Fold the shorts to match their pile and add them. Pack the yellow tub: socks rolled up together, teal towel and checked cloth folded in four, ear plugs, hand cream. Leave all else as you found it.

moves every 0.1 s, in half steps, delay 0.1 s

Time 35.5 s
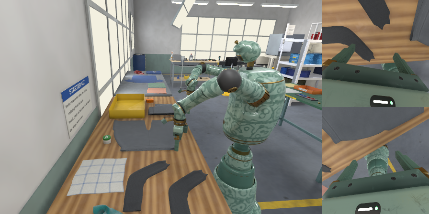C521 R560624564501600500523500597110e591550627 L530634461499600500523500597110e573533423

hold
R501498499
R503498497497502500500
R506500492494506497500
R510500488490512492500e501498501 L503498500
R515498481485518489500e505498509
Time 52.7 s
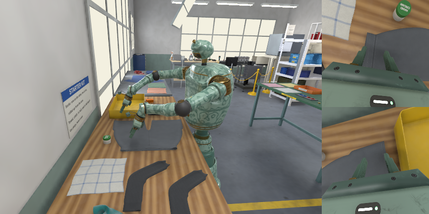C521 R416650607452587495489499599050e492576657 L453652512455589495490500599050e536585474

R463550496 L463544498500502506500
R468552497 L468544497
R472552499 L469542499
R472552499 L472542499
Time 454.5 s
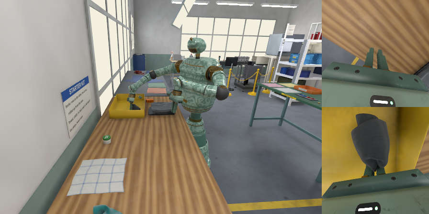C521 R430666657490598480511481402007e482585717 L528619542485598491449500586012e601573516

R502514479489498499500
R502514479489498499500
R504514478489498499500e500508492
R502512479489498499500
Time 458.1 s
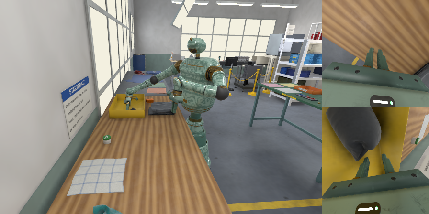C521 R422666648497573432515433427035e486597709 L528619542485598491449500586012e601573516

hold
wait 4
R500498500
R500496500501500499505
R500478506507502499500
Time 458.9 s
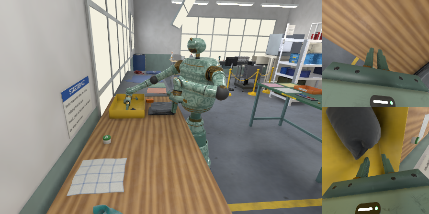C521 R422666648497573432515433427035e486597709 L528619542485599491449500586012e601573516

R499460511516504499505e491464541
R501452516520506498500e488454541
R501452516520506498505e489456532
R502456517519506497500e490460525
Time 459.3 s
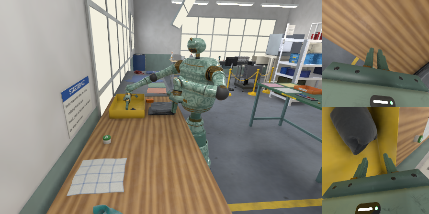C521 R422659650496580440512441420045e484590715 L528619542485598491449500586012e601573516

R501460518519508497504
R501464518516512496500
R506466519514516495504
R510468520513518494500
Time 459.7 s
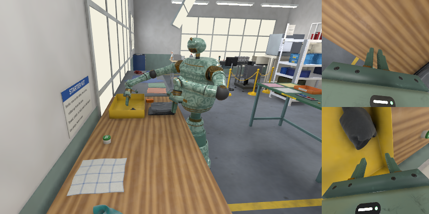C521 R422651654494587452505452412054e482583721 L528619542485599491449500586012e601573516

R515468522513520494504
R520470522515520492500
R524470524513520491505
R529472525515520492500
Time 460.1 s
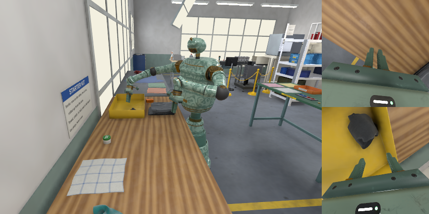C521 R425644659491592462490462408062e483576726 L528619542485599491449500586012e601573516

R530472527515522492505
R531474528515522492500
R533476527515522492504
R531478525515522492500
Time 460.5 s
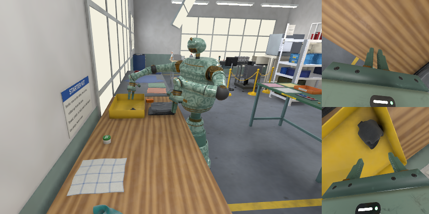C521 R431638665491596474473472408072e484571732 L528619542485599491449500586012e601573516

R529480525515522492500
R526480522512524492500
R525480521509524492504
R523480519506524492500
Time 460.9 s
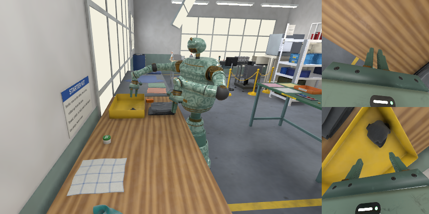C521 R437633670492599485456483412076e485567735 L528619542485599491449500586012e601573516

R522482518505526493500
R522484518506526495500
R522484518506524495503
R520484516506522495500
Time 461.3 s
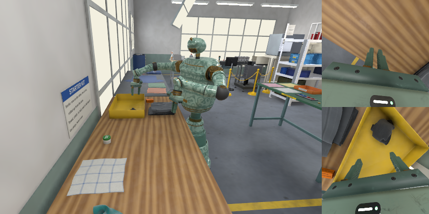C521 R442630674494599491439489422080e487565738 L528619542485599491449500586012e601573516

R520486516505522493500
R519488515503522494500
R519490515504522496503
R519490515504520496500
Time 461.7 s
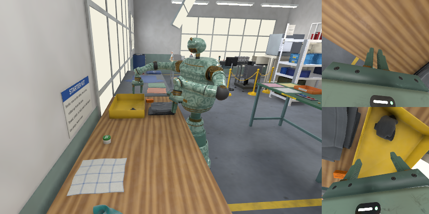C521 R446626678496600495426494433083e488563740 L528619542485599491449500586012e601573516

R518490514504520496500
R518492514506520495500
R516492512504518496500
R511496509503512497500
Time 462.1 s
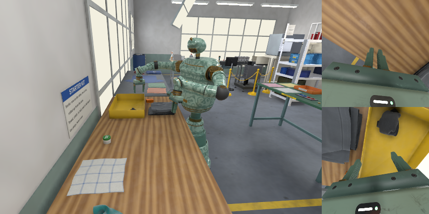C521 R450624681499600499416498445086e489562742 L528619542485599491449500586012e601573516

R506498503500504497505
hold
R500498500500500500496
hold
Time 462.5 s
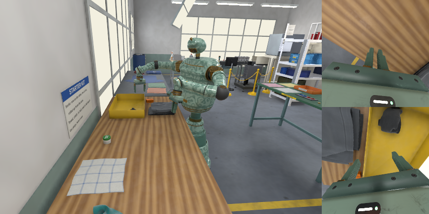C521 R451624682500600500413500450091e490562743 L528619542485598491449500586012e601573516

hold
R507500475497504500500e489494485 L492500500499500501508
R512498448493510498500 L483500499498502504516
R513496437492512497500 L479502498
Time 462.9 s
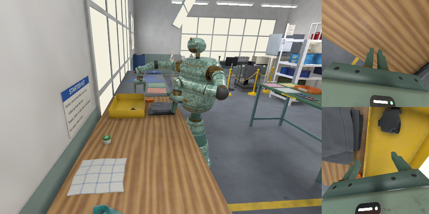C521 R451624680500600499413500451088e489561742 L527619542485598491449500586019e600573516

R514498436492512497503 L480502499498502504508
R516498434490512498500 L479500500497502506500
R519496431490512498500 L476500500497502506510
R517496427490514498500 L475500499498504504500
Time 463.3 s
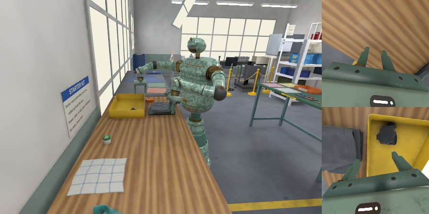C521 R454624666502600493409499460091e484561735 L523620542482598490451500587036e598574517

R516496426490514498503 L475502499498504504510
R516496423489514497500 L475502499497502506500
R518496422489516497500 L473500500497502506510
R519496420489516497500 L473500500497502506500
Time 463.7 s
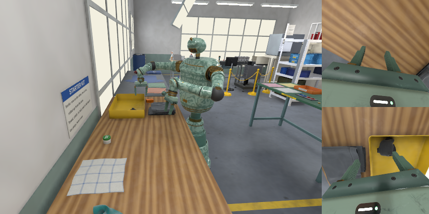C521 R458623649502599486405498470094e480562726 L517620542478597489453500588056e594576518

R518496422489516497500 L475502499497502506509
R519496423489514497500 L473502500497504506500
R518496424490514498503e488498451 L475500499497504506509
R516496429489514499500 L476500500498502504500
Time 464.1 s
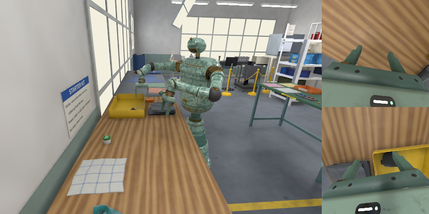C521 R462622632503598478402499482094e477563715 L511621542475596487455500589075e590577520

R516496431489514499500 L476502500498502504508
R514496433490512498500 L477500499498502504500
R514496436492512497500 L479500500497502506507
R514496438490512498500 L480500499497502506500
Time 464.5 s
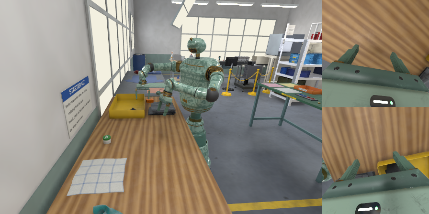C521 R465622617501596471400499492097e475564704 L505621541472595486456500590092e587579521

R514496444492510500505 L482500501498502504500
R509496468494506500500 L489500502
R503498489497502500497
hold
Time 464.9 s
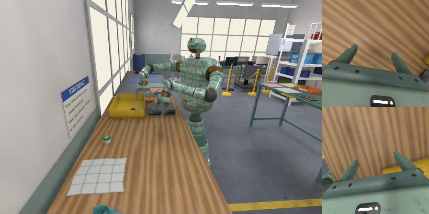C521 R468621605500594466400500499102e475565696 L501621541469594486457500590099e585579523

hold
hold
hold
B500501500
B501504499
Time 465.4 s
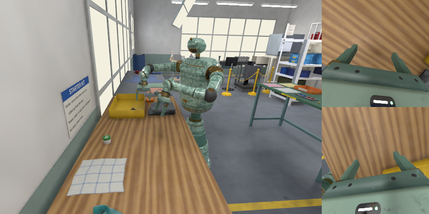C521 R468621605500594466400500499099e475565696 L501621541469594485457500590099e585580523

B503510498
B504515496
B505520495
B506525494
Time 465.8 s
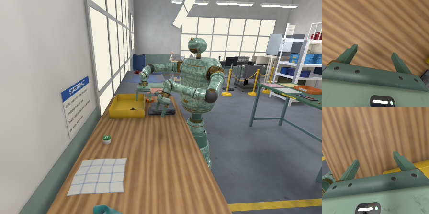C521 R468622601500594466400500500099e476565693 L502621537469594486458500591099e585580519

B507530493
B509535492
B510539491
B511543490
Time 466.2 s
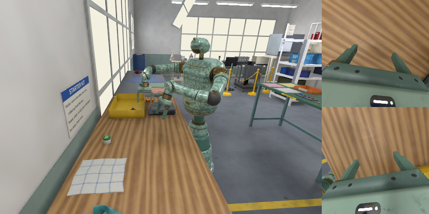C521 R471621591499594466400500502099e481565683 L503621526469594486460500592099e586580506

B512548489
B513552488
B514555487
B515558486
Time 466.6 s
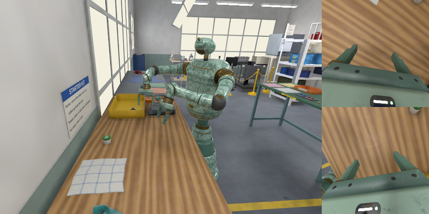C521 R475621574498594466400500506099e487565666 L505621507468594487463500593099e587580486

B516561486
B516564485
B517566484
B518568484
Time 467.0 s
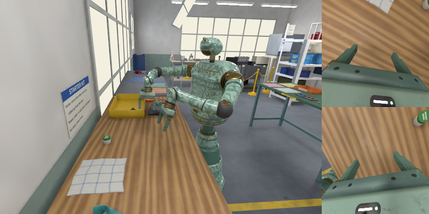C521 R480622552496594466401500510099e496565644 L506621485468594489467500595099e587580460

B518570484
B518571484
B518571483
B518572483
